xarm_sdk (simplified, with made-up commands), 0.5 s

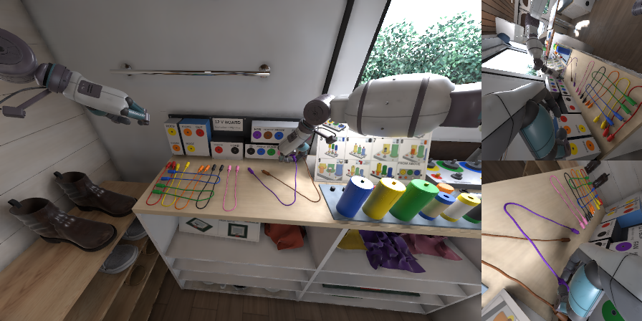R 840 -237 49, 35 -39 -85, 8 92 -38, 1, tips 24 42 133, 28 72 135, 9 56 77. L 756 336 254, 65 -6 -76, 8 100 0, 14, tips 24 -34 133, 26 -83 135, 9 -54 93. Base. Head 0 35. Camera 263 0 455, 81 0 -58, 0 -100 0
right.set_servo_cartesian([840.5, -236.7, 49.0, -155.7, 20.7, -176.0])
right.set_gripper_position(10)
right.move_thumb(24.5, 42.1, 133.2)
right.move_index(27.5, 71.8, 134.6)
right.move_middle(8.8, 56.0, 77.4)
left.set_servo_cartesian([756.5, 336.0, 254.3, -179.7, 40.4, 175.5])
left.set_gripper_position(98)
left.move_thumb(23.9, -34.3, 133.1)
left.move_index(25.8, -82.7, 135.2)
left.move_middle(8.7, -54.2, 92.6)
base.move(0.0, 0.0, 0.0)
head.move(-0.1, 35.5)

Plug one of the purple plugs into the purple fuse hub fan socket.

right.set_servo_cartesian([847.1, -236.6, 49.2, -155.5, 22.7, -174.5])
right.set_gripper_position(0)
right.move_thumb(25.8, 48.8, 130.3)
right.move_index(28.8, 64.0, 130.0)
right.move_middle(8.8, 56.1, 78.5)
left.set_gripper_position(99)
left.move_thumb(24.0, -34.4, 133.0)
left.move_middle(8.7, -54.1, 92.6)
base.move(-0.1, 0.0, 0.0)
